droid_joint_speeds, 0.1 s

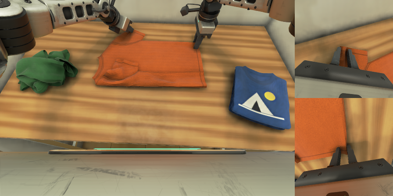R joints 85 20 -112 43 -75 71 -65, 594 -219 814, 0 0 -100, 100 -4 0, 21. L joints 78 13 -108 40 -71 28 -14, 694 89 817, 53 -37 -76, -57 -82 1, 21. Torso joints 391. Base. Head 0 63. Camera 102 0 1244, 45 0 -89, 0 -100 0

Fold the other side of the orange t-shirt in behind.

[0.01, 0.04, -0.02, 0.10, -0.02, -0.02, 0.06, 0.85, -0.01, -0.03, 0.00, -0.02, 0.00, 0.00, 0.01, 0.85, 0.000, 0.000, 0.000, 0.00, 0.00, 0.00]
